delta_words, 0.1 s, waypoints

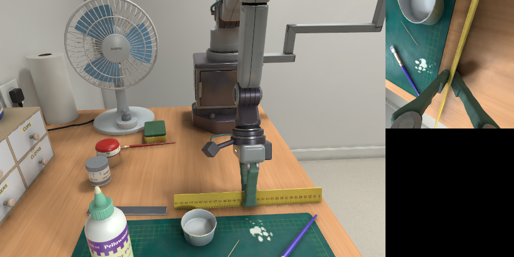R 107 389 424, 2 94 -34, -4 34 94, 1. Camera 405, -1 46 89, 100 2 0

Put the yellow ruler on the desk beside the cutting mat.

R up 6 away 2 tipaway 0 open 24
